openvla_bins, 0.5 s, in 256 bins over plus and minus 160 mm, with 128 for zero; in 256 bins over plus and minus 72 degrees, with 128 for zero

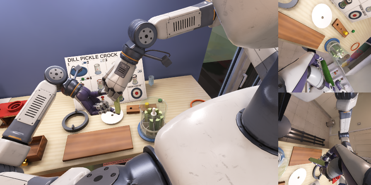R -77 6 536, -27 47 84, -43 72 -54, 13, tips 15 27 124, 15 66 126, 7 44 74, -10 40 66, -21 39 59. L -89 40 570, 99 8 -15, -3 -77 -64, 66, tips 15 8 124, 15 -102 125, 6 -45 63, -10 -43 56, -22 -42 51. Base. Camera 621, -2 -78 -63

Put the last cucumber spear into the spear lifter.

128 128 128 128 128 128 6 128 133 128 128 122 128 128 128 128 128 128 128 128 128 128 128 128 128 128 128 128 137 128 128 128 128 128 128 128 128 128 128 128 128 128 128 128 128 128 128
